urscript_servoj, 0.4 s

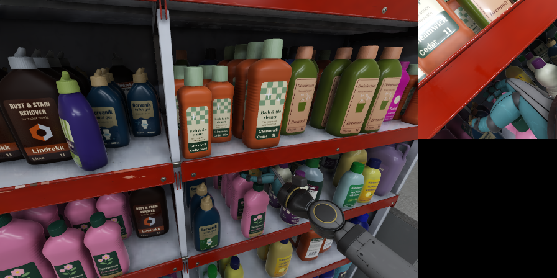R joints -60 -64 -59 130 8 8 32, 452 -18 1296, 46 89 0, 89 -46 0, 45, tips 12 10 104, 20 68 106, 5 68 105. Torso joints 586. Base. Head -7 24. Camera 30 146 1593, 91 -12 -41, -13 -99 0
servoj([-1.0475, -1.1129, -1.0279, 2.2678, 0.1345, 0.1360, 0.5648])
rq_move(112)
set_thumb([0.012, 0.010, 0.104])
set_index([0.020, 0.068, 0.106])
set_middle([0.005, 0.068, 0.105])
set_torso([0.586])
set_base([0.000, 0.000, 0.0000])
set_head([-0.1265, 0.4200])

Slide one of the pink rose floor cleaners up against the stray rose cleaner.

servoj([-1.0799, -1.1214, -1.0609, 2.2243, 0.1219, 0.1764, 0.5473])
rq_move(126)
set_thumb([0.013, 0.015, 0.104])
set_index([0.020, 0.065, 0.105])
set_middle([0.005, 0.066, 0.105])
set_base([0.000, 0.000, 0.0002])
set_head([-0.1236, 0.4209])
